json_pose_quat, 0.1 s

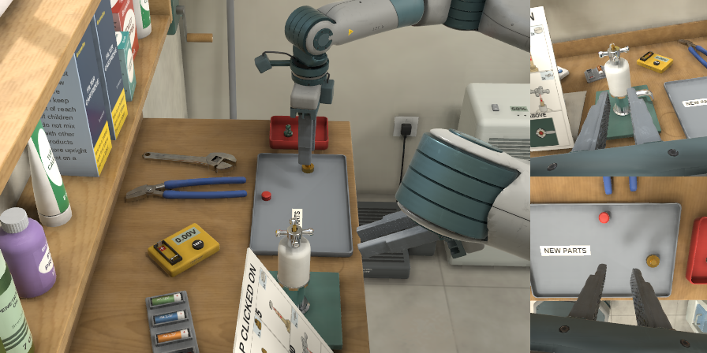R 704 -256 944, 0 0 -100, 0 -100 0, 36. L 566 43 1010, 90 14 -42, 16 -99 0, 26. Base. Camera 554 853 1775, 16 -76 -62, -98 -20 -1
{"right": {"position": [0.704, -0.256, 0.944], "rotation": [0.001, -1.000, -0.002, 0.000], "gripper": 0.036}, "left": {"position": [0.566, 0.043, 1.010], "rotation": [0.041, -0.840, -0.067, -0.536], "gripper": 0.026}, "base": [0.000, 0.000, 0.000]}

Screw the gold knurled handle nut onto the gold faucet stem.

{"right": {"position": [0.708, -0.310, 0.906], "rotation": [0.001, -1.000, 0.020, 0.001]}, "left": {"position": [0.566, 0.044, 1.010]}}
